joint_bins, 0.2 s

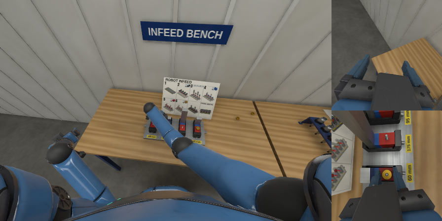R joints -32 37 50 -26 -103 119, 560 -28 84, 0 -50 -87, -100 0 0, 35. L joints 43 -10 138 0 -75 4, 393 508 265, 58 55 -60, 71 -70 5, 94. Torso joints 783. Base. Camera 105 -2 851, 61 -2 -80, -3 -100 0

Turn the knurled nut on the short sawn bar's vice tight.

123 105 167 117 138 73 94 128 128 129 128 128 128 255 128 128 128 128
